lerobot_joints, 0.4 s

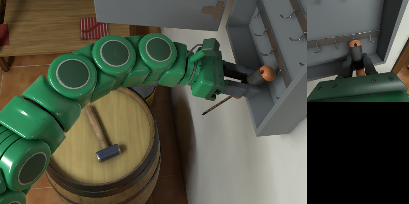R joints -6 1 -3 21 -66 21 -104, 653 -160 727, 55 -79 -26, -80 -59 9, 33. Camera 219 -220 1307, 41 28 -87, 62 -78 4
{"j1.pos": -6.0, "j2.pos": 1.4, "j3.pos": -3.4, "j4.pos": 21.3, "j5.pos": -65.7, "j6.pos": 21.0, "j7.pos": -103.9, "grip.pos": 35}

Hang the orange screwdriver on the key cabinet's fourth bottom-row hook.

{"j1.pos": -3.9, "j2.pos": 1.3, "j3.pos": -5.0, "j4.pos": 22.0, "j5.pos": -66.7, "j6.pos": 19.9, "j7.pos": -100.0, "grip.pos": 0}
